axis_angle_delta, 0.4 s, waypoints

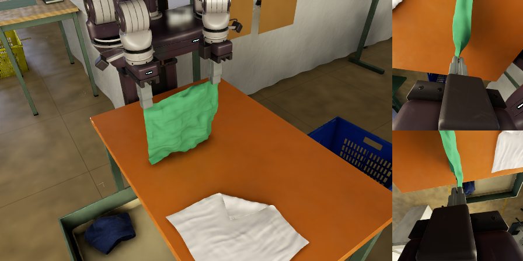R 344 -217 1045, 0 0 -100, 100 -1 0, 2. L 337 7 1041, -1 -1 -100, -100 0 1, 2. Base. Camera 992 -461 1481, -67 41 -62, 54 84 -3

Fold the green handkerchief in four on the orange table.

right position: 5.7 -0.5 -4.7; rotation: 0.07 -0.99 0.08 0.3; gripper: 0.3
left position: 5.2 -0.2 -5.3; rotation: -0.13 -0.98 0.14 0.4; gripper: 0.3
base: 0.0 0.0 0.0
